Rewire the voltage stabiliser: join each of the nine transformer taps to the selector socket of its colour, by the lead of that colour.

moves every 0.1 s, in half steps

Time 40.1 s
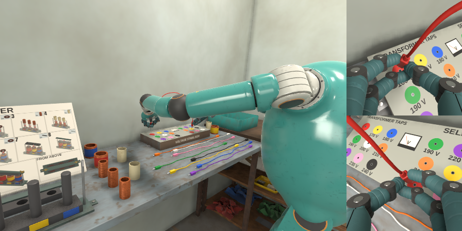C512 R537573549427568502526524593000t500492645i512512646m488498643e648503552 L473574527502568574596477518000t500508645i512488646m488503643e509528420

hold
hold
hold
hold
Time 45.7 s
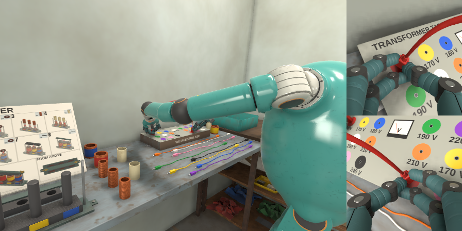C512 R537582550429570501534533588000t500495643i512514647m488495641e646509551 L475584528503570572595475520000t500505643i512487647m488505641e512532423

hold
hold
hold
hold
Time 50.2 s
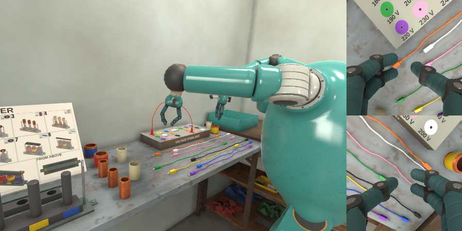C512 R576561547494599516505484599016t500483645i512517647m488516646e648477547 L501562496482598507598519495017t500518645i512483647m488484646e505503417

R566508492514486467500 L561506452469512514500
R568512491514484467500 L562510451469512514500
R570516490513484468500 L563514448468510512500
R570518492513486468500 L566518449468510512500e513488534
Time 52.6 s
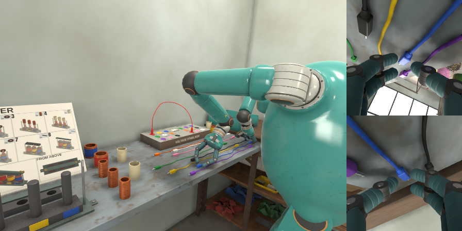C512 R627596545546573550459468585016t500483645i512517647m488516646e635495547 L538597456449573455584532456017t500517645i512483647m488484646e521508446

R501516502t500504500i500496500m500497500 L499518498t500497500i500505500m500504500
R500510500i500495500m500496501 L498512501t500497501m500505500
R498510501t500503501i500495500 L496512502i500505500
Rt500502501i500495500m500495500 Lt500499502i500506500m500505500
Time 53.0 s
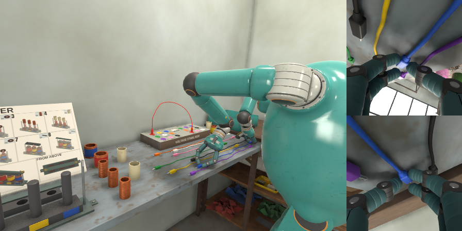C512 R628597544547573550459469585007t500489644i512513647m488513647e635496547 L539598456449573454584531456007t500511644i512487647m488488647e522509446

Rt500497502i500499500m500494500 L495508503t500504502i500501500m500505500
R497506504t500496501m500494499 Lm500505500
R497504504m500495500 Lm500505500
Rt500504499i500493498m500495498 Lt500496499i500507498m500504498
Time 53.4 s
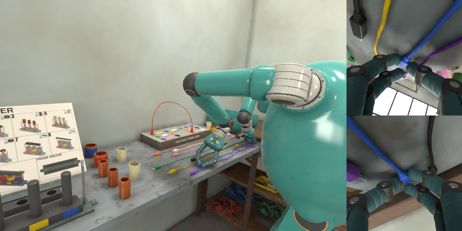C512 R628597544547573550459468585004t500489644i512513647m488507647e635496547 L539598456449573454584531456004t500511644i512487647m488493647e522509446

R497504504t500518492i500483493m500486493 Lt500483492i500517493m500514493
Rt500530482i500473486m500477486 Lt500471482i500527486m500522486
Rt500532478i500470483m500478486 L496506502t500469479i500530484m500522487
Rt500529480i500469483m500482488 Lt500472481i500531484m500518489
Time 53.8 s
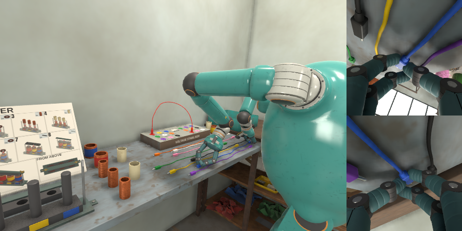C512 R628597545546573550459468585000t500494642i512513647m488497642e635496547 L538598456449573454584532457000t500507642i512488646m488503641e522509446

R496500502m500484490 L496502502i500531483m500516490
R497484504t500527482 L496486502
R495460507498502501500i500468482 L494462506502500499500t500473482
R487430514495506512500t500522486i500471485m500488493e541432505 L485430515512496493500t500475485i500530484m500513492
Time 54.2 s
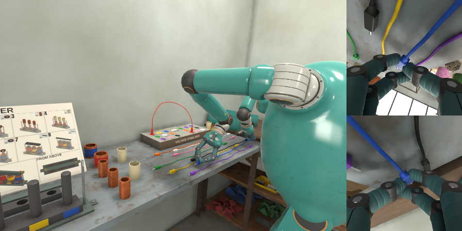C512 R626592546546574549460468586000t500494642i512513647m488497641e636493547 L537593457450574456585532457000t500506642i512488647m488504641e521506445

R478412523490508524500t500517491i500475488m500492496e569414506 L478412523521492489500t500480489i500526487m500509495
R471414531488510529500t500512494i500480491m500496498 L470414529528488485500t500486493i500522490m500505497
R465428537486512530500t500509496i500482492m500498499 L463426538531488486500t500491496i500518492m500501499
R459438542486514533500 L457436543531488486500
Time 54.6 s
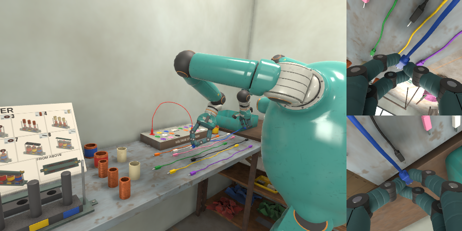C512 R619574552531587538474469592000t500493643i512513647m488499643e653477549 L531575465461587470591531471000t500507643i512487647m488501642e512491432

R455448544486514533500 L456446546531488486500
R452454546486512534500 L456454548533486485500
R450460547486512534500 L455460551533488485500
R450464547486514533500e533496498 L453464552532488483500e486486453
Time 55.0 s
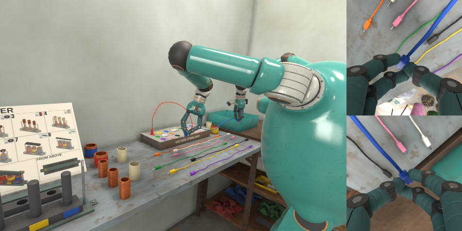C512 R608565562511596526491475596000t500493643i512513647m488499643e667474549 L521566476474596489596525487000t500508643i512487647m488501642e508485419

R448470548485514531500e522500499 L452468555532488483500
R444474548483514532500e513510502 L451472558529486482500
R444480548482514530500t500513494i500480491m500494497e503516505 L449480558528486481500t500488494i500519492m500505498
R439482548479514529500t500511495i500482492m500496498 L451482565527486479500t500489495i500518492m500504498
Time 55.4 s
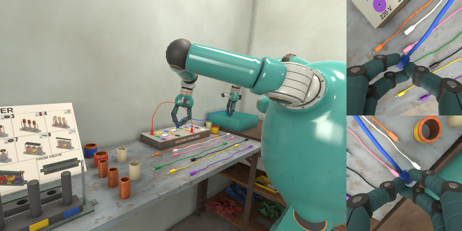C512 R596559572491599513506488599000t500493643i512513647m488499643e670475549 L511560489488599508599512502000t500507643i512487647m488501642e506485413

R436488545478514527500t500513494i500480491m500494497 L453486566526486477500t500488494i500520491m500505497
R429490542477516526500t500517491i500477489m500492495 L459488572525484475500t500490495i500518492m500504498
R425494538477518526500t500513493i500480491m500495497 L462492577525484475500t500487494i500520491m500505498
R422498532477518526500t500516491i500477489m500492496 L469498582525484478500
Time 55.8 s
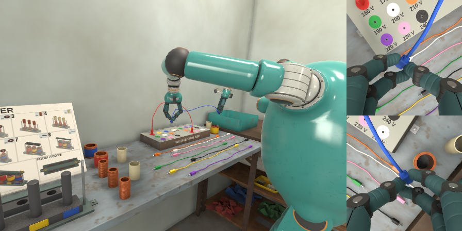C512 R579557580472596498518508598000t500493643i512513647m488498642e663482551 L502557506504597526599492514000t500508643i512488647m488502643e505491415

R417502528478520527500t500519489i500474487m500490494 L472502587525482480500t500484492i500523490m500508496
R412508522481520528500t500523486i500472485m500487492e446542501 L478506591525480480500t500481489i500525487m500510494
R407512517484520529500t500525484i500469483m500485491 L482512593526480481500t500478486i500528485m500513492
R407518513485520528500t500528481i500467481m500483489 L486518593530480484500t500475484i500531483m500514491
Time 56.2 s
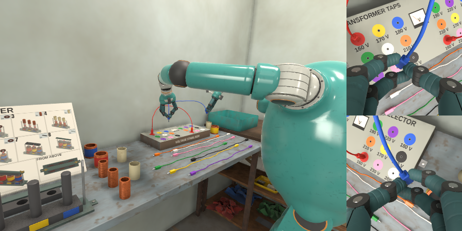C512 R559558584453587490529526592000t500494643i512513647m488497642e651492552 L498559526513589544593474525000t500507643i512488647m488503642e508500426

R411526511489520531500 L490524591532482488500t500472481i500533480m500516489
R422530507495518534500i500466481 L492530579533484494500t500473482
R437534509503514535500t500527482i500466480m500485490 L493534565535486502500i500534480
R453540509511508530500 L491540548532492510500
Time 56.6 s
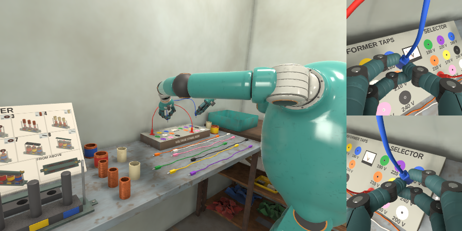C512 R543564587432573494532536588000t500494643i512513647m488496641e645504551 L496565542509575566589465528000t500506642i512488647m488504641e512510433

R466546509518504525500 L491546534526498515500
R480544506516500517500 L493544522517500516500
R493538504510500510500t500522486i500469483m500488493 L497536511510500510500t500478487i500530483m500511493
R498520501t500517491i500473487m500492496 L499520503t500483491i500526486m500507496
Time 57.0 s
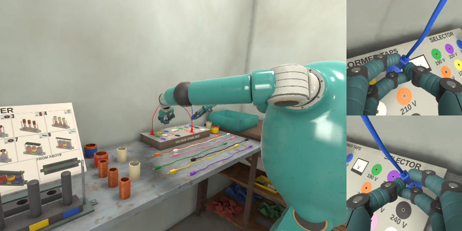C512 R539573588425566502529531591000t500494643i512513647m488496642e645513551 L495573547503567574592470524000t500506643i512488647m488504641e513518433

Rt500512495i500478490m500497499 Lt500489495i500522490m500503499
Rt500509496i500480491m500498499 L500500500t500491497i500520491m500501500
R500502500 Lt500490496m500502499
hold
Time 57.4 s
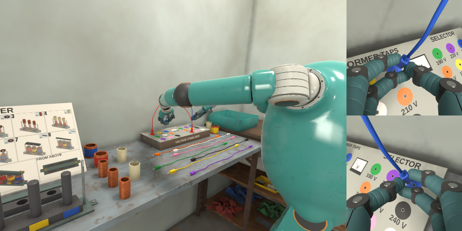C512 R539573588425566502529531591000t500493644i512513647m488498643e645514550 L495573547503567574592470524000t500508644i512488647m488502642e514519433

hold
hold
hold
hold
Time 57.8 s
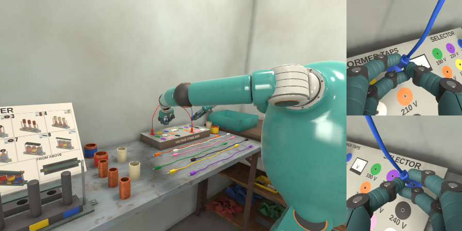C512 R539573588425566502529531591000t500492644i512513647m488498643e645514550 L495573547503567574592470524000t500508644i512488647m488502642e514519433

hold
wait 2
L500502500
R497506499501500497500 L502506499
R496512497 L504514498498500501500
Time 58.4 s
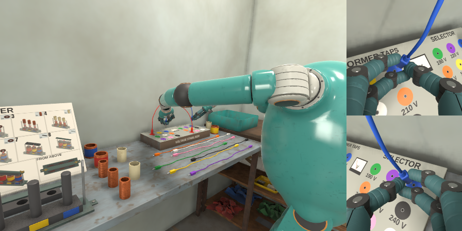C512 R539574588425566502529530591000t500492644i512513647m488498643e645514550 L495574547503567574592470524000t500508644i512488647m488502642e514519433

R496518497501500497500 L504522498
R500522500 L502528499498502501500
R500520500e491506496 L499524498
R500516500e492504498 L500516500
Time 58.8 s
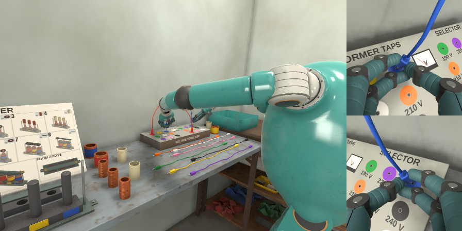C512 R539578588426567502529530591000t500492644i512513647m488498643e643516549 L495579546503568573593471524000t500508644i512488647m488502642e515522434

R498510501500500500500 L500512500
R501516497 L500516500
R499516498 L500516500
R500516500 L500514500
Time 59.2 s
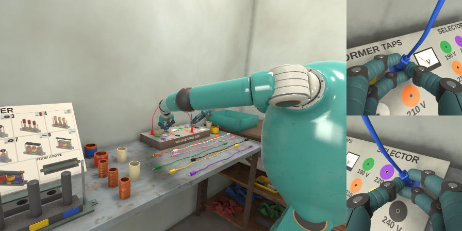C512 R539580588426567502529530591000t500492644i512512647m488498643e642517549 L495582546503568573593471524000t500508644i512488647m488502642e516524434

Rt500513494i500479490m500495497 L500514500
Rt500517491i500477488m500493495 Lt500485492i500522489m500506496
Rt500520489i500474487m500490494 Lt500481490i500524488m500508495
R500504500t500523486i500472485m500488493 Lt500478487i500527485m500511493
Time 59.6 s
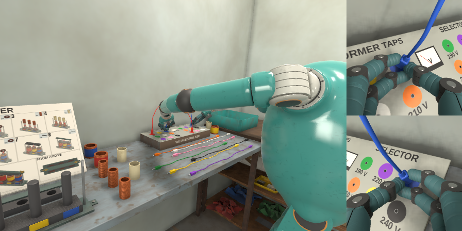C512 R539581588426567502529530591000t500493644i512512647m488497642e642519548 L495583546503568573593471524000t500508644i512488647m488503642e516524435

R500506500t500528482i500468481m500485490 L500504500t500474483i500531482m500514491
R500512500t500529481i500467480m500485490 L500510500t500472481i500533480m500516490
R500520500m500485490 L500518500
R500526500t500528482i500466480 L500524500i500534480
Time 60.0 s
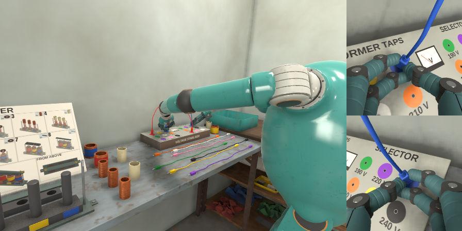C512 R539582588425567502529530591000t500494643i512512647m488495641e642519548 L495584546503568574593471524000t500506643i512488647m488505641e517525435

R500530500 L500528500
R499532498 L500528500
R500528500 L500528500
R500530500 L500530500t500471480i500532483
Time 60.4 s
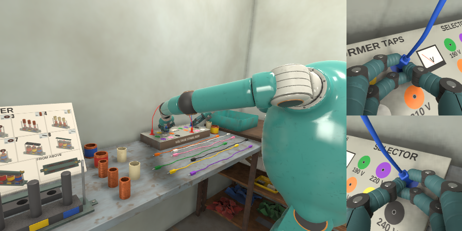C512 R539583588425566503529530591000t500494643i512512647m488495641e641521547 L495585546502567574593471523000t500506643i512488647m488505641e518527436

R500532500t500530479i500469483 L500532500
hold
hold
R502522499 L499522498
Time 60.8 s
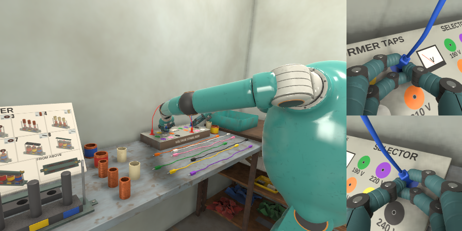C512 R538584588425566503529530591000t500494643i512512647m488495641e640522547 L495585547502566575593471523000t500506642i512488647m488505641e518527436

R502512499 L499512498
R500506500 L499504498
R500500500 L499500498
R500498500 L499496498
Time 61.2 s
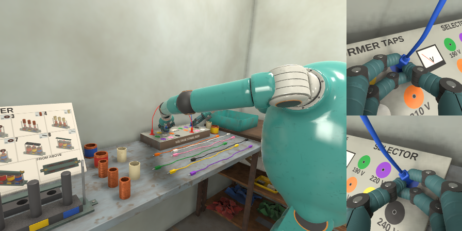C512 R538583587425567502529530591000t500494643i512513647m488495641e642520548 L495585546503568574593471524000t500506642i512488647m488505641e516526435

R500496500 L499494498
hold
R502496499t500527482i500470484m500487492 Lt500474482i500531483m500513492
Rt500522487i500473487m500491495 Lt500473482
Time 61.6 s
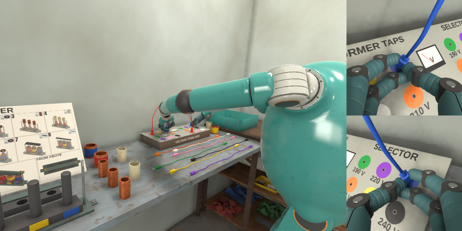C512 R538583588426567502529530591000t500495643i512513647m488495641e642520549 L495584546503568573593471524000t500506642i512487648m488505641e516525435

Rt500524484i500471485m500489493 Lt500472480i500533481m500514490
R502500499t500528480i500467482m500485490 L501498497
R502510499 L501510497t500472481
R504520498t500522486i500474487m500488493 L501520497t500478486i500526487m500511493
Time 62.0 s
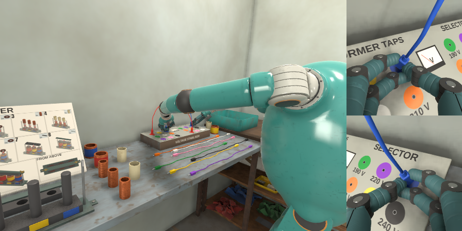C512 R538583588426567502529529591000t500495643i512513648m488495641e642520548 L495584547503568573593471524000t500505642i512487648m488505641e516525435

Rt500508496i500491497m500496498 Lt500492496i500509497m500504498
R502514499t500499500i500501500m500501500 L501514497t500501500i500499500m500499500
R502510499t500498500i500502500m500502500 L501510497t500502500i500498500m500498500
R501506497t500497500i500504500m500503500 L501506497t500502500i500496500m500497500
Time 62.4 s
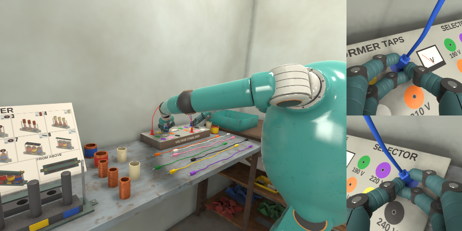C512 R539583588426567502529530591000t500492643i512515648m488497642e641521548 L495585546503568573593471524000t500508643i512485648m488503641e517526435

R501500497t500497500i500504500m500504500 L500502500t500503500i500496500m500496500
R502496499t500494501i500504499m500514503 L501496497t500505501i500497499m500486503
R509484500t500493502i500502499m500516504 L502484490t500506502i500499499m500484505
R517472498501498497500t500494502i500499499m500515504 L500472479498500501500t500506502i500501499m500486505
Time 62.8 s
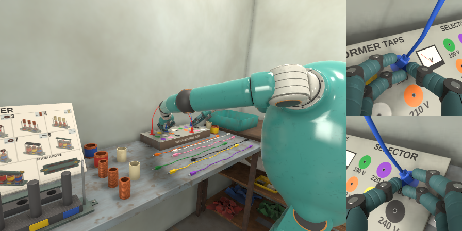C512 R539582588426567502529530591009t500487644i512519647m488507644e643519549 L495583546503568573593471524008t500513644i512482647m488493643e515524434

R524456494504496491500m500509503 L500458470491504505500m500491503
R526450489506492481500t500498501i500498500e513426511 L500450466481508508500t500503501
R523450483509490475500m500503501 L500452462474510511500e485432492
R521462480513488468500t500499500 L501462459469510514500m500498500
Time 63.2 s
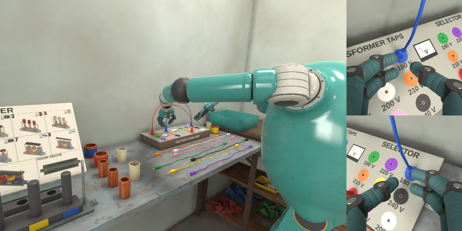C512 R545572585434575502528522594016t500483645i512517647m488515646e646505551 L495573538502576565595479522016t500517645i512483647m488485646e510512429

R520466478514488466500t500499500 L501464459469512514500
R521470475512488467500 L502472456468512512500
R521474471512488467500 L499476451466512513500
R521476466513486468500 L500476448467512515500
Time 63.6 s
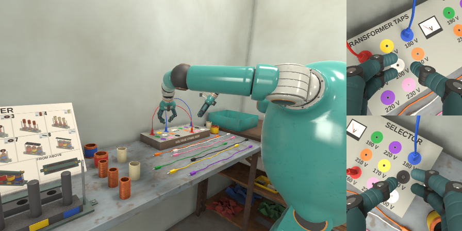C512 R550565580454589505522506597017t500483645i512517647m488516647e642492549 L495566528497589545598494517017t500517645i512483647m488484646e510501429

R522482464513486468500 L503482446469512514500
R522486461514488466500 L501486443467512515500
R520490457514488466500e467456477 L502490440467512515500
R522492457513488468500e469460476 L502492436469512514500
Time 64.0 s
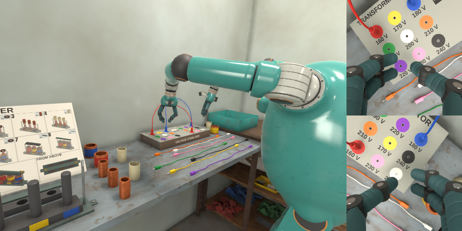C512 R555562572476596511513491599017t500483645i512517647m488516647e637482545 L495563515490597524599509507017t500517645i512483647m488484646e510494428

R525496453513488468500e469468476 L500496432469512514500
R524496451514486467500e468470474 L502496431469512514500
R527506447512486467500e464478474 L505506427467512515500
R527510447512488467500 L503512424467512515500
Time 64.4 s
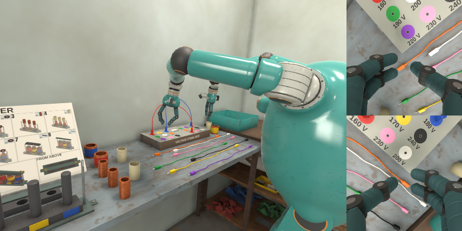C512 R561562561497598520499480598017t500483645i512517647m488517647e631476540 L495563499480598503598520495017t500517645i512483647m488484646e509488425

R527508447513488468500 L501510425469512514500
R529516444514488467500 L503516419469510514500
R530522441514488467500 L504520418467510515500
R530524441513488468500e450498461 L502524418467512515500
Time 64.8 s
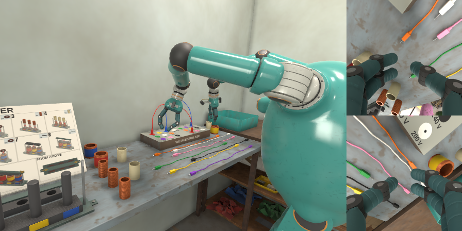C512 R568565550518593531485472595017t500483645i512517647m488517647e622473533 L496566482469593483594528481017t500517645i512483647m488484646e508486422

R529530439512488467500 L502530418469512514500
R529536439512488467500 L503536417469512514500
R529544439513488468500 L503546417468512512500
R529550444513488468500 L501550420469510514500e500518509
